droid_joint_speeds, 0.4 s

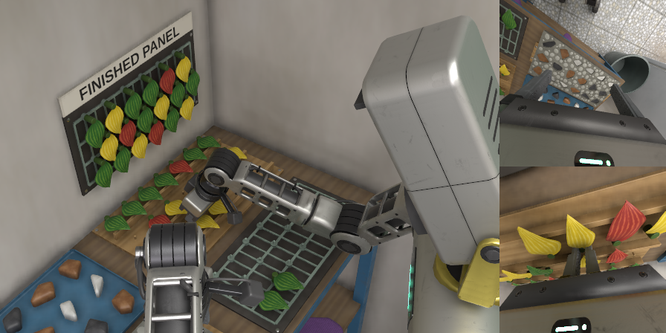R joints 26 18 2 84 9 -87 16, 550 -369 21, 39 -15 -91, 35 94 0, 11. L joints 109 37 -85 108 109 -101 73, 385 123 300, 0 0 -100, 0 100 0, 110. Torso joints 472. Base. Camera 197 544 1042, 18 -72 -67, -97 -23 -1

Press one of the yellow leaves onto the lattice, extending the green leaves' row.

[0.02, 0.01, 0.00, 0.05, 0.00, -0.07, 0.00, 0.93, 0.00, 0.00, 0.00, 0.00, 0.00, 0.00, 0.00, 0.00, 0.000, 0.000, 0.000, 0.000]
